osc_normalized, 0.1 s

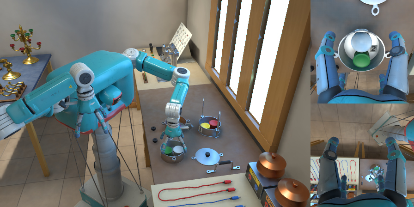R 315 -300 1162, 0 0 -100, 0 100 0, 126, tips 0 -73 123, 72 0 123, 0 72 123, -72 0 123. L 461 66 857, 0 0 -100, 99 -14 0, 126, tips 0 78 120, 79 0 120, 0 -79 120, -79 0 120. Base. Camera 978 -812 1761, -49 69 -54, 83 56 -3

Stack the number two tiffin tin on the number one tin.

[0.000, 0.000, 0.000, 0.000, 0.000, 0.000, -1.00, 0.000, 0.000, 0.000, 0.000, 0.000, 0.000, 0.000, 0.000, 0.000, 0.000, 0.000, 0.000, -0.001, 0.000, -0.053, 0.000, 0.000, 0.000, -1.00, 0.000, -0.016, 0.009, -0.017, 0.000, 0.010, 0.000, 0.010, 0.007, 0.014, 0.000, 0.007, 0.000, 0.000, 0.000]
